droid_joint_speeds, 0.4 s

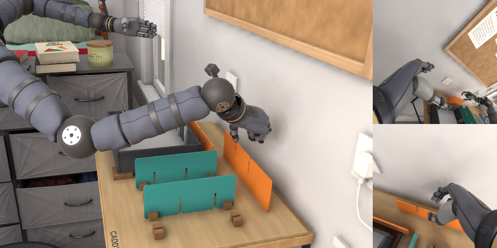R joints 45 44 0 62 63 -72 0, 661 -481 964, 17 46 -87, 98 -19 9, 34, tips 15 22 124, 23 71 125, 6 72 125, -10 40 67, -21 39 60. L joints 106 66 -116 101 29 18 145, 600 187 1137, 7 -99 -14, -100 -6 -6, 96, tips 15 12 123, 21 -106 124, 4 -106 125, -13 -107 122, -28 -104 102. Torso joints 675. Camera 143 -1235 1373, 39 84 -39, 91 -41 2

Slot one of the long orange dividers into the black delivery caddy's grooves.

[0.04, -0.02, -0.06, -0.09, -0.02, 0.00, -0.11, 0.64, 0.000, 0.000, 0.000, 0.000, 0.000, 0.000, 0.000, 0.000, 0.000, 0.000, 0.000, 0.000, 0.000, 0.000, 0.000, 0.00, 0.00, 0.00, 0.00, 0.00, 0.00, 0.00, 0.00, 0.000, 0.000, 0.000, 0.000, 0.000, 0.000, 0.000, 0.000, 0.000, 0.000, 0.000, 0.000, 0.000, 0.000, 0.000, 0.000]
